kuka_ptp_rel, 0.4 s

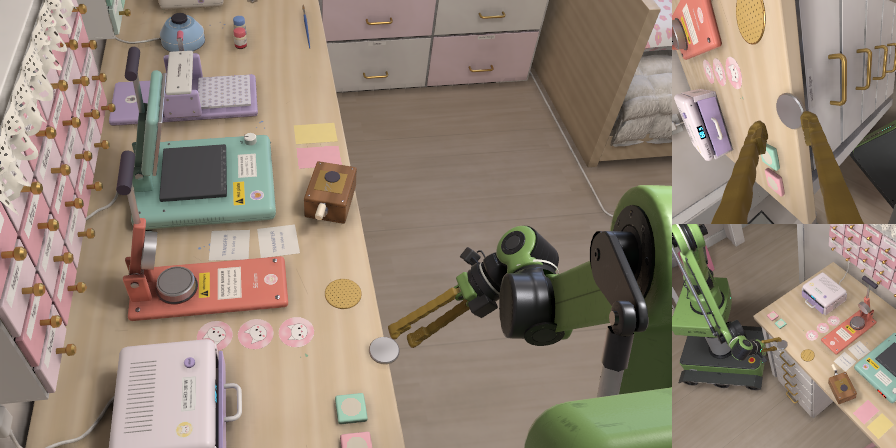R joints 54 25 149 47 99 -10, 491 -299 50, 47 55 -69, -44 -53 -73, 40. Torso joints 128. Camera 196 295 1055, 41 -53 -74, -79 -62 1

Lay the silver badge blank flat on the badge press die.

PTP_REL {A1 4.68, A2 10.29, A3 8.04, A4 15.44, A5 6.92, A6 1.12}
